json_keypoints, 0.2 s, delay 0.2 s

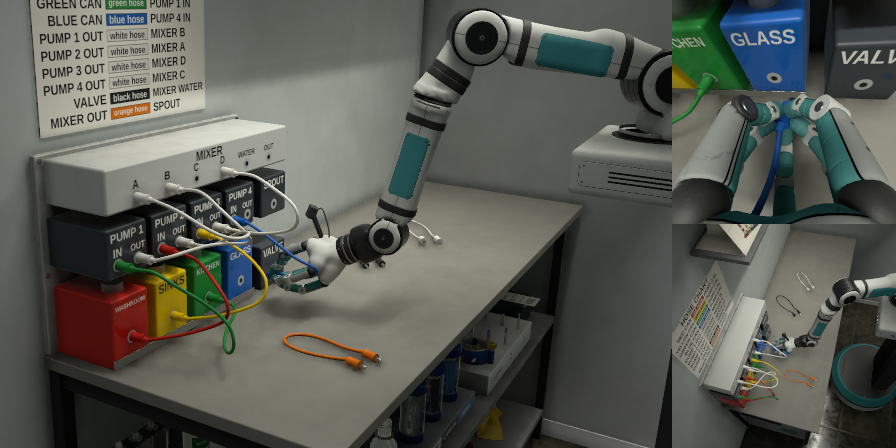R 706 291 69, 87 19 -45, -30 -52 -80, 10, tips 0 -13 146, 13 -4 145, 7 11 146, -7 11 146, -14 -5 145. Base. Camera -103 1576 641, 45 -85 -29, -88 -48 3
{"arm": {"points": [601.1, 267.8, 123.6, 710.1, 298.7, 81.3, 701.1, 283.0, 57.2], "thumb": [0.0, -13.4, 145.7], "index": [13.4, -4.5, 145.3], "middle": [7.3, 10.7, 145.9], "ring": [-6.6, 11.0, 146.1], "little": [-13.5, -5.5, 145.1]}, "base": [0.0, 0.0, 0.000]}

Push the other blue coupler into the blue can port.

{"arm": {"points": [621.4, 262.7, 72.2, 728.4, 320.9, 71.2, 726.7, 308.5, 31.6], "thumb": [0.0, 11.8, 127.3], "index": [-18.4, 6.4, 118.4], "middle": [-12.1, -17.9, 117.3], "ring": [12.6, -19.4, 116.9], "little": [18.3, 5.9, 118.2]}, "base": [0.2, 0.0, 0.000]}
